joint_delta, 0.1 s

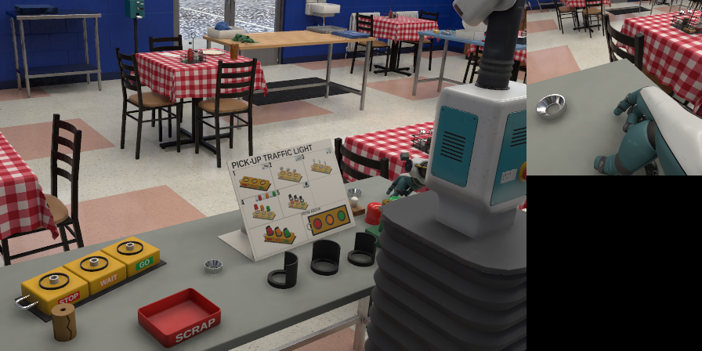R joints 33 23 41 34 -29 30, 617 -451 20, 41 40 -82, 71 -71 1, 46, tips 15 5 125, 15 88 125, 6 44 74, -10 40 66, -21 39 59. Torso joints 450. Base. Camera -714 1069 854, 76 -54 -37, -57 -82 4

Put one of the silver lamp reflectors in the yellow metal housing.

R476507562473466546499t500500500i500500500m501500500r500500500l500500500 B500500500
